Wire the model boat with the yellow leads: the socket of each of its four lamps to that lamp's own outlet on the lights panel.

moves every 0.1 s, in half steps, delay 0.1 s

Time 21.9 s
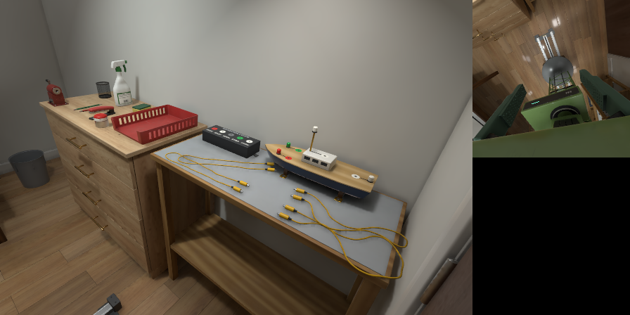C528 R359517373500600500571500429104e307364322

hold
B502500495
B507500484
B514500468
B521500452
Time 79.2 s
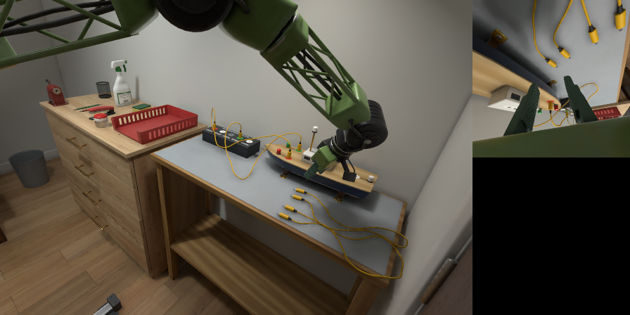C528 R566602413478584549414507449046e482487364

R502552500537514530500
R497552508526510521500
R493542515515504511500
R493528511
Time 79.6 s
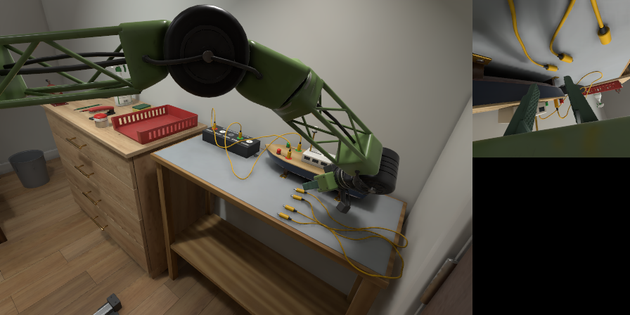C528 R566612414469565569409500458046e488509355

R497512508
hold
hold
hold
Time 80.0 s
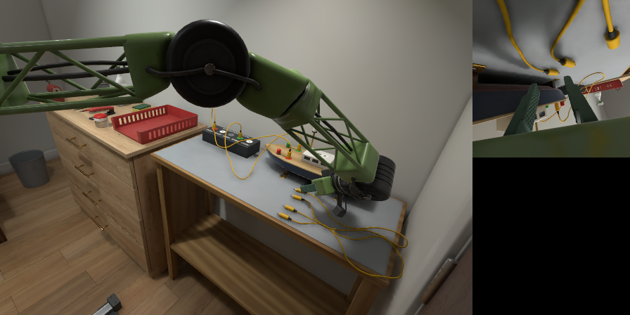C528 R566615415468564570409500458046e489513356

hold
hold
R495510508500500500495
R490518517500500500491
R487528527
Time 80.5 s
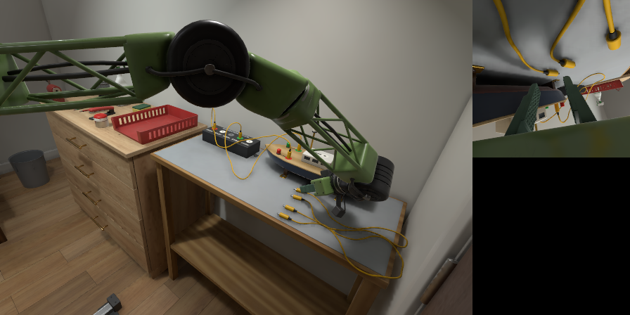C528 R565617417468564570409500458037e489514357

R485530529
R485528529
R490520523
R495512516
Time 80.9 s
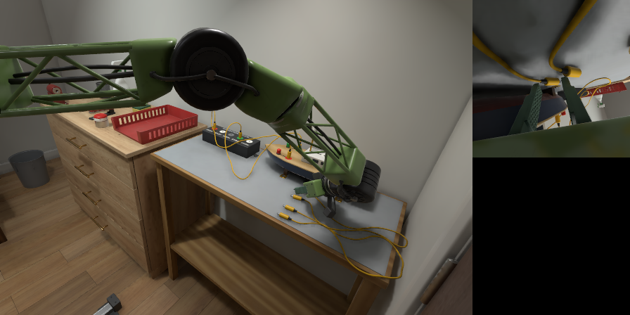C528 R562622422468564570409500458037e489516360

R497508508
R498504504
R498504502500500500463
hold
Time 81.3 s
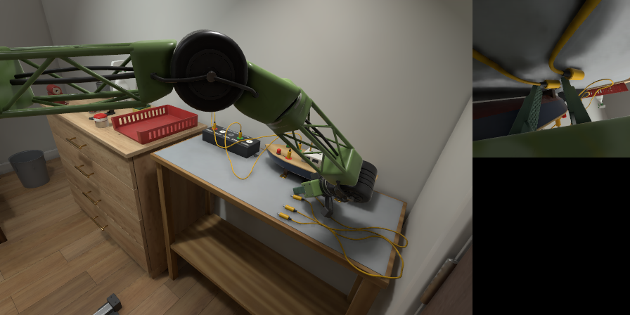C528 R562623423468564570409500458036e488517362

hold
R502502502
hold
hold
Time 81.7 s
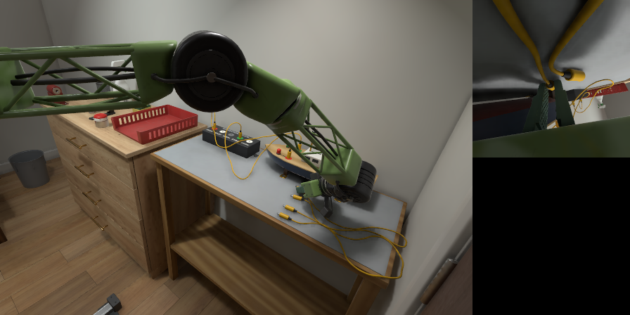C528 R561623424468564570409500458013e488517362

R500490500
R500476500
R500460500
R500452500
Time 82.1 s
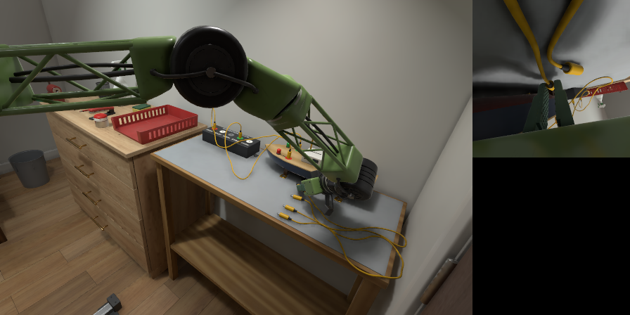C528 R561620424468564570409500458013e488515362

R500462500
R500482500
hold
hold
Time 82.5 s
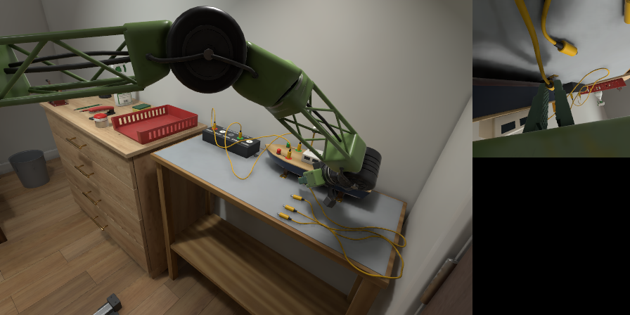C528 R562614424468564570409500458013e487509362

R496484502
R489466505
R475446512497498494500
R460438518495494486500
R448428523494490477500
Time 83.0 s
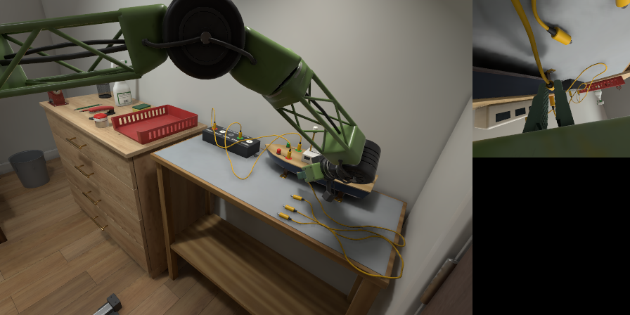C528 R559608425469565569409502458013e485500363

R445430527493486469500
R445432533490482461500
R442436543487476451500
R441448553485472446500
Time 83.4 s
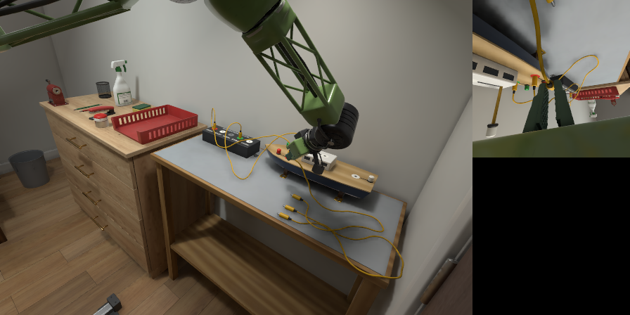C528 R546591432481576562418522447013e471465372

R446460557483468446500
R454476560481466446500
R458482562481466446500
R460488565481464448500
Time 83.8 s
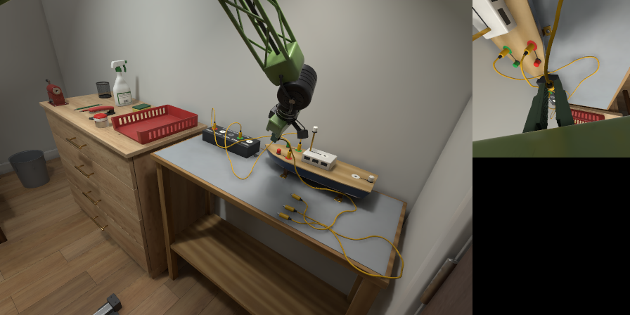C528 R535584444500587550447543427013e456446385

R464492563479464450500
R466494565478464452500
R464494567476462452500
R467498569474462451500
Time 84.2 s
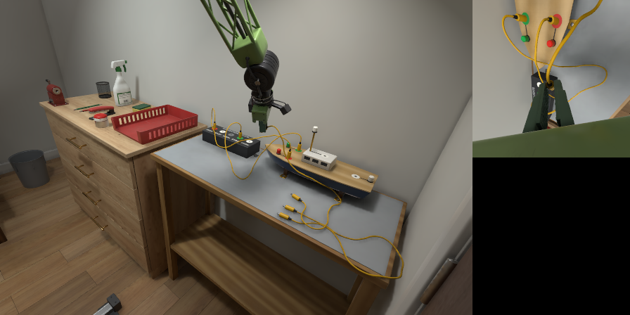C528 R528582456518589541481544412013e447440395

R469504573474462453500
R477516578476462456500
R484526581476464458500
R494538582476468460500
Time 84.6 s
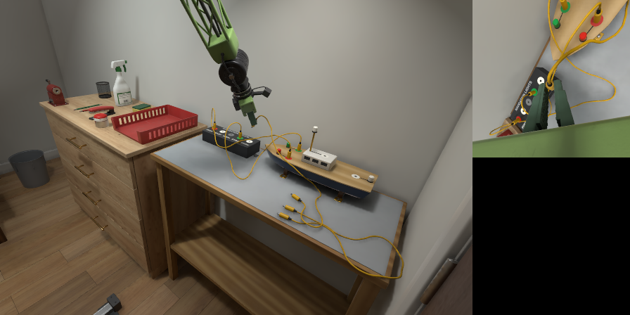C528 R522583472538586533520527406013e437439410

R504550585477472462500
R507560573483478470500
R507564553488486481500
R503552528495492491500
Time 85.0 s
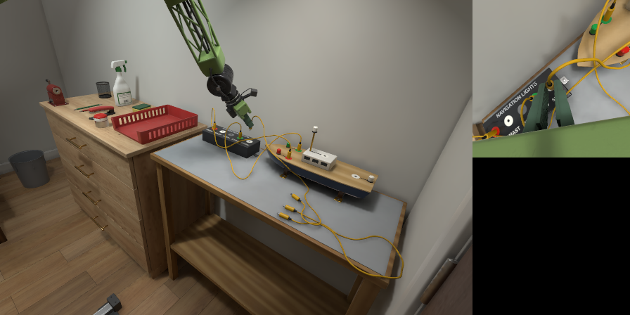C528 R522594489554579529544503410013e435450426

R501538512498496498500
R500522500
R500510498
hold
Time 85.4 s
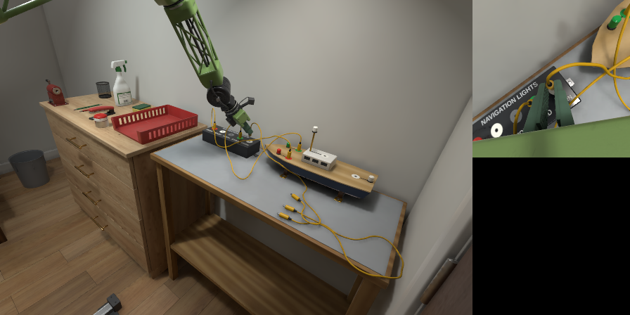C528 R522602492556578529548499412013e436458431

hold
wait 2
R502506500500500498500
R502512500500500496500
R500516500498500496500
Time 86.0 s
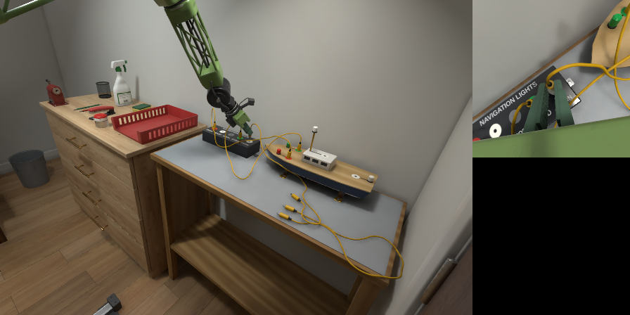C528 R522603492556577529547499412013e437459431

R500514498
R500514498
R500516500
R500518500
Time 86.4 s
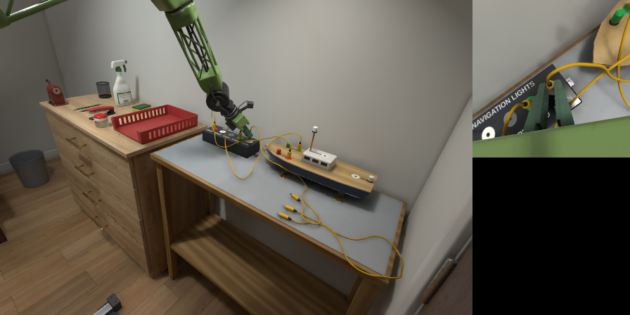C528 R522606492558577529547497412013e437461432

R500522500
R500526498
R500528498
R500526498
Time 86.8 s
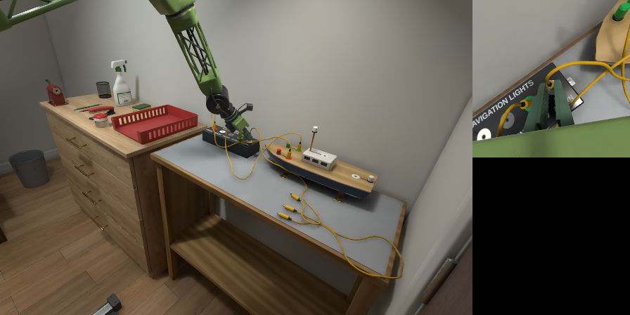C528 R522608492558576529547497412012e438463433

R500524498
hold
R500524498
hold
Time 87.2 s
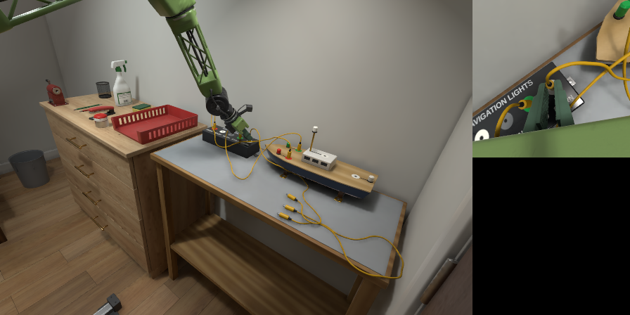C528 R522609492559575530547497412012e438464433

hold
hold
hold
R500516498
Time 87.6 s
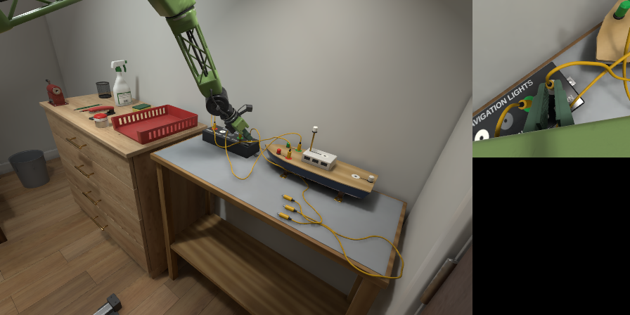C528 R522609492559575530547497412012e438464433

R500508498
R500504498
R500500498
R500498498
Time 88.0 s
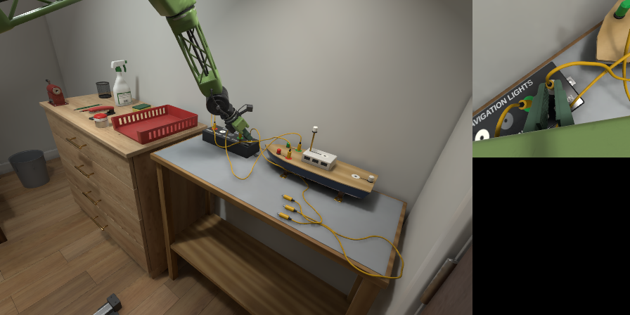C528 R522609492558576529547497412013e438463433

hold
hold
R500500500500500500512
hold
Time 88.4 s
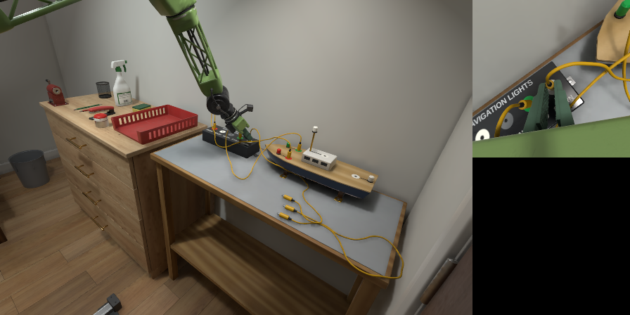C528 R522609492558577529547497412013e438463433

hold
hold
hold
hold
hold
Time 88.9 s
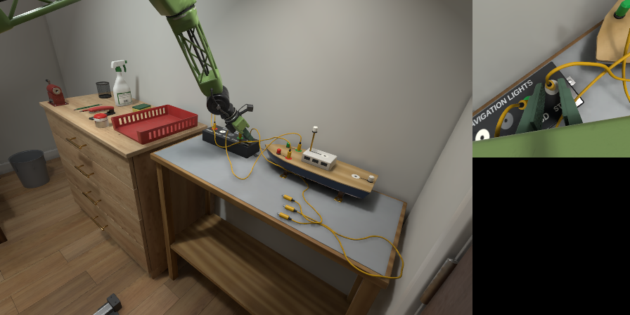C528 R522609492558577529547497412025e438463432

R492488495
R485472489
R481456470502502502500
R485454450503506508503
R503466426506514523500
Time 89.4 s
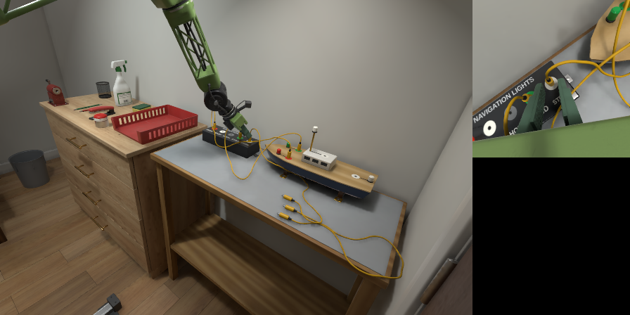C528 R520603489557577529547498412025e436457430

R521486410511522537503
R535502405516528548500
R536508411517530554500
R534508419517530556500
